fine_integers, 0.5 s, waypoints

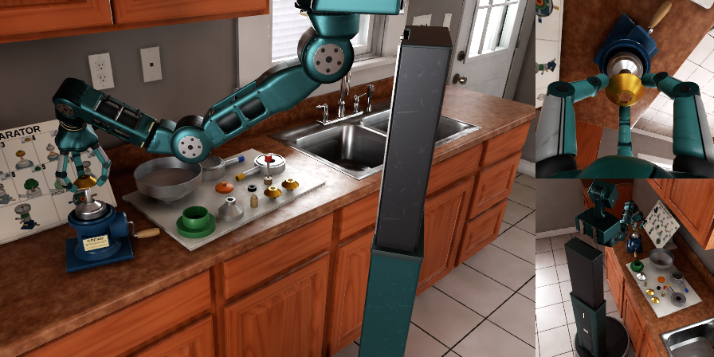R 649 132 216, 0 0 -100, -76 65 0, 53, tips 0 -34 152, 30 17 152, -31 18 152. Base. Camera -73 959 752, 26 -85 -46, -96 -29 1
64866,13214,21630,13103,-28508,-10,5280,0,-3388,15227,3021,1744,15234,-3060,1767,15225,0,0,0

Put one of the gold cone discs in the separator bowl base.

64831,13185,16730,13115,-28513,-10,3912,0,-2857,15082,2380,1378,15070,-2420,1402,15063,3,-1,1
